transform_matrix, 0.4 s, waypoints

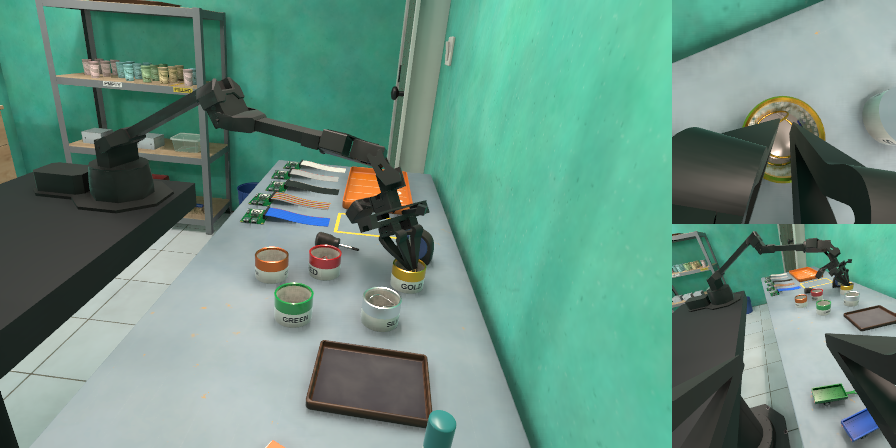R 307 -283 221, 14 95 -29, 99 -12 9, 66. L 715 269 45, 38 -38 -84, -71 -70 0, 10. Camera 624 -410 407, -6 91 -40, 99 10 7
right matrix: -0.047 0.989 0.143 0.307 0.301 -0.122 0.946 -0.283 0.952 0.088 -0.292 0.221; gripper: 0.066
left matrix: 0.590 -0.710 0.385 0.715 -0.597 -0.704 -0.383 0.269 0.543 -0.004 -0.840 0.045; gripper: 0.010

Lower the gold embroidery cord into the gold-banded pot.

right matrix: -0.048 0.988 0.145 0.307 0.301 -0.124 0.945 -0.283 0.952 0.089 -0.292 0.221
left matrix: 0.592 -0.714 0.373 0.713 -0.602 -0.700 -0.385 0.268 0.536 0.003 -0.844 0.046
